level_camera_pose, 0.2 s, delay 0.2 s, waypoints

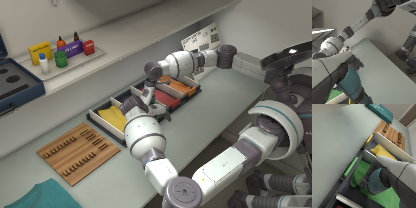R -4 1099 1294, 22 95 25, -63 33 -71, 0, tips 14 59 150, 27 56 152, 5 68 155. L 36 965 1017, 10 99 11, -65 15 -74, 119, tips 21 14 152, 30 -129 154, 6 -130 155. Base. Camera 1131, 1 63 78, 100 -2 0
R499775574522595525437533429000t500500500i500500500m500500500 L509741504510599511435515426119t500500500i500500500m500500500 B500500500

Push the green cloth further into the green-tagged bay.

R497775576521595524437532429000t511517493i502488495m501490495 L509741504510599512435516426119 B500500501
